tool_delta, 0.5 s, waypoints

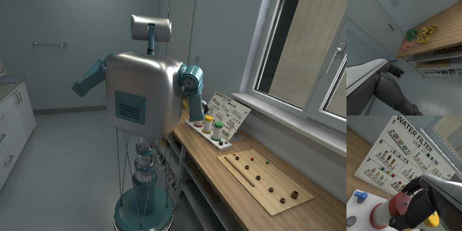R 272 590 1335, 1 100 -1, 99 -1 14, 63, tips 16 7 124, 24 86 126, 6 85 126. L -441 459 1457, 0 100 0, -38 0 -92, 96, tips 15 12 123, 21 -106 124, 4 -106 125. Base. Camera 741, 4 43 90, 100 -8 0

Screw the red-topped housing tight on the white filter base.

R502498501500500378504t499498500i500502500m500502500 L499500500 B500500500
